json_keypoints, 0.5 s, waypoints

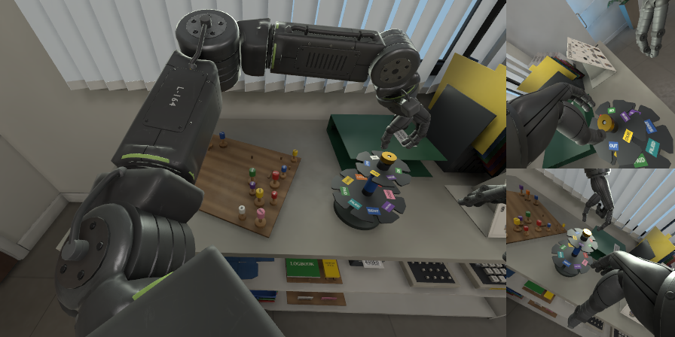R 508 -53 247, -13 12 -98, 71 70 0, 81, tips 13 -10 103, 18 89 104, 3 90 105, -11 90 102, -24 88 86. L 594 133 262, 0 0 -100, -84 54 0, 42, tips 13 -12 104, 20 -66 105, 5 -67 105, -8 -33 54, -18 -33 49. Base. Head 49 45. Camera 107 62 554, 46 54 -71, 76 -65 0
{"right": {"points": [523.3, -68.2, 365.4, 472.2, -88.8, 247.5, 543.6, -18.0, 247.1], "thumb": [12.6, -10.4, 103.3], "index": [17.7, 89.0, 104.3], "middle": [3.3, 89.6, 105.3], "ring": [-10.5, 89.9, 102.2], "little": [-23.6, 87.9, 85.7]}, "left": {"points": [594.6, 133.0, 381.8, 568.2, 149.9, 261.9, 620.6, 116.5, 261.8], "thumb": [13.1, -11.8, 104.3], "index": [20.1, -66.5, 105.1], "middle": [5.4, -66.7, 105.4], "ring": [-7.8, -33.4, 53.9], "little": [-17.9, -33.4, 48.7]}, "base": [0.0, 0.0, 0.000], "head": [0.857, 0.780]}

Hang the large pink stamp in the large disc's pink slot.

{"right": {"points": [523.4, -68.3, 365.2, 473.4, -87.9, 247.4, 542.5, -19.3, 246.9], "thumb": [12.5, -10.3, 103.3], "index": [15.7, 89.0, 104.3], "middle": [3.3, 61.6, 100.3], "ring": [-10.5, 72.9, 103.2], "little": [-22.6, 80.9, 88.7]}, "left": {"points": [595.3, 132.5, 383.8, 568.8, 149.5, 263.9, 621.2, 116.1, 263.7], "thumb": [13.1, -12.3, 104.3], "index": [20.1, -66.6, 105.1], "middle": [5.3, -66.8, 105.3], "ring": [-8.0, -33.5, 55.9], "little": [-17.9, -33.4, 49.9]}, "base": [-0.1, 0.0, 0.000], "head": [0.855, 0.780]}
